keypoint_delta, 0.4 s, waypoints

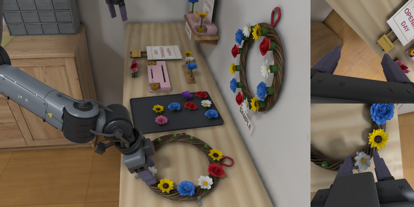R -13 594 435, 37 93 3, 8 0 -100, 49. L -189 468 1316, 15 99 -1, 64 -11 -76, 94. Base. Camera 644, 0 62 78, 100 0 0

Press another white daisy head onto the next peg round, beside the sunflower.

R506482500501501495500501504 L500500500 B500500500
